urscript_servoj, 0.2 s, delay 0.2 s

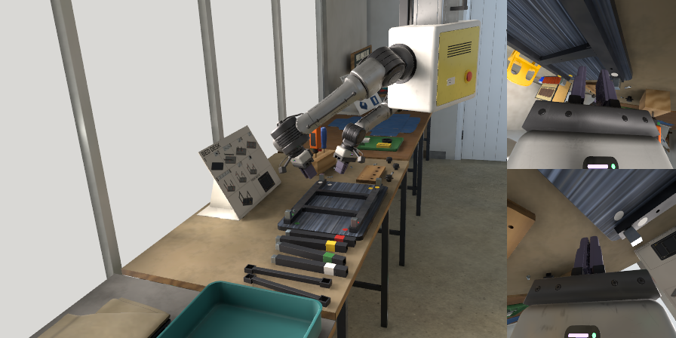R joints 54 17 -102 99 34 -62 -79, 395 43 65, 25 26 -93, 4 96 28, 2. L joints 38 52 -68 101 85 -74 -65, 384 241 106, -30 -36 -89, 94 -29 -20, 20. Torso joints 468. Base. Camera -881 1548 754, 74 -59 -32, -64 -76 -8
servoj([0.9355, 0.2957, -1.7749, 1.7309, 0.5942, -1.0808, -1.3769]) # right
rq_move(249) # right
servoj([0.6611, 0.9143, -1.1810, 1.7697, 1.4805, -1.2935, -1.1361]) # left
rq_move(202) # left
set_torso([0.468])
set_base([0.000, 0.000, 0.0000])

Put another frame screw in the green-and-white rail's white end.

servoj([1.0423, 0.2625, -1.9253, 1.7505, 0.4195, -0.9171, -1.6913]) # right
rq_move(255) # right
servoj([0.7432, 0.6795, -1.1618, 1.5503, 1.6888, -1.3831, -1.5068]) # left
set_base([0.000, 0.000, 0.0001])
